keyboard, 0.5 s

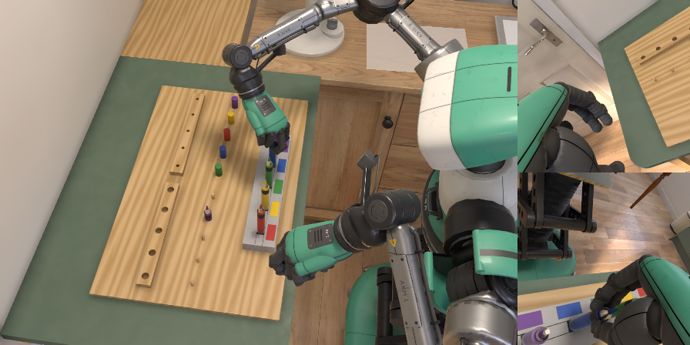R 31 1005 842, -1 100 1, 64 1 -77, 7, tips 12 36 124, 23 56 125, 7 59 126, -11 43 56, -22 41 51. L 75 841 443, 1 100 1, 100 -1 -1, 42, tips 15 -18 124, 23 -75 125, 6 -75 125, -10 -40 66, -21 -39 59. Base. Camera 1121, 0 80 60, 100 0 0

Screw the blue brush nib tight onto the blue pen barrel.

R> d1 e13 x7 thumb 1 0 0 index 1 1 0 middle 0 -2 -1
